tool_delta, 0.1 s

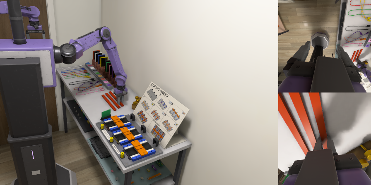R -67 923 1510, 1 100 0, 86 -1 51, 19. L -719 549 1672, 0 100 0, 95 0 32, 94. Base. Camera 923, 4 48 88, 100 -9 0

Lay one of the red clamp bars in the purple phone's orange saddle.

R500500481500500500481 L500500500 B500500500
